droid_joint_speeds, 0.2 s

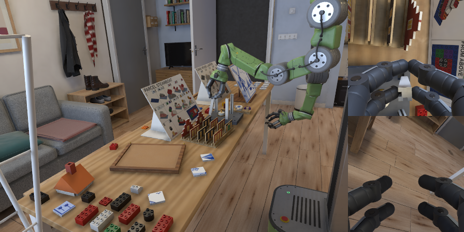R joints 80 -35 46 24 113 -66 -71, 322 -364 636, 88 -22 -42, 5 -84 55, 29, tips 18 -23 147, 18 22 147, -18 22 147, -18 -22 147. L joints -20 -1 55 61 30 -127 -119, 572 90 926, 28 17 -94, 96 -1 28, 0, tips 19 8 146, 18 -5 146, -18 -15 147, -18 13 147. Torso joints 724. Base. Camera 130 1302 1278, 47 -81 -34, -87 -48 -7

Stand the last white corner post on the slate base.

[0.00, 0.00, 0.00, 0.00, 0.00, 0.00, 0.00, 0.76, 0.000, 0.000, 0.000, 0.000, 0.000, 0.000, 0.000, 0.000, 0.000, 0.000, 0.000, 0.000, 0.04, 0.03, -0.07, -0.03, 0.01, 0.11, -0.06, 1.00, 0.000, 0.000, 0.000, 0.000, 0.000, 0.000, 0.000, 0.000, 0.000, 0.000, 0.000, 0.000, 0.000, 0.000, 0.000, 0.00]
